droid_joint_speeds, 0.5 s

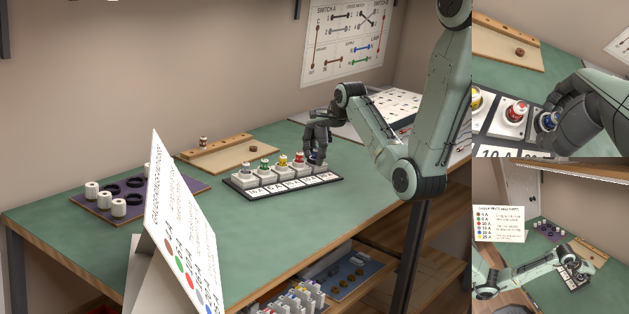R joints 38 2 111 -3 -76 5, 482 -307 52, 1 -1 -100, 73 -69 1, 41, tips 19 24 149, 31 83 150, 7 85 150, -13 52 68. Torso joints 724. Base. Camera -130 1282 723, 45 -81 -38, -86 -51 8

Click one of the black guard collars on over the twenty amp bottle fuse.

[0.00, 0.00, 0.00, 0.00, 0.00, 0.00, 0.55, 0.000, -0.016, 0.000, 0.000, 0.017, -0.002, 0.000, 0.020, 0.000, 0.000, -0.002, 0.006, 0.000, 0.000, 0.000, 0.000]
